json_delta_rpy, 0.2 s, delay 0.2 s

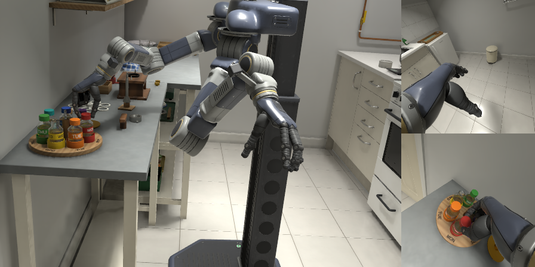R 547 158 109, -3 16 -99, 99 14 0, 14, tips 14 26 124, 19 65 126, 7 45 63, -10 43 56, -22 42 51. L 65 647 184, 23 34 -91, 64 -76 -12, 96, tips 15 12 123, 21 -106 124, 4 -106 125, -13 -107 122, -28 -104 102. Base. Camera 289 1512 546, -8 -94 -34, -100 6 7

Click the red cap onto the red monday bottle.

{"right": {"grip": 0.00, "thumb": {"thumb_x": 0.3, "thumb_y": -2.7, "thumb_z": 0.2}, "index": {"index_x": -1.0, "index_y": 2.1, "index_z": 0.0}}}
